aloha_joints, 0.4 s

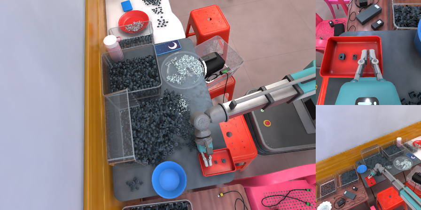R joints -12 95 155 54 -85 94, 749 308 31, -8 81 -58, 100 9 0, 3. Torso joints 345. Camera 893 387 865, 4 -42 -91, -99 11 -10
[-0.207, 0.095, 0.155, 0.944, -1.482, 1.641, 0.04, 0.345]

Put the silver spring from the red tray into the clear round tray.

[-0.098, 0.079, 0.139, 1.081, -1.466, 1.633, 0.00, 0.344]
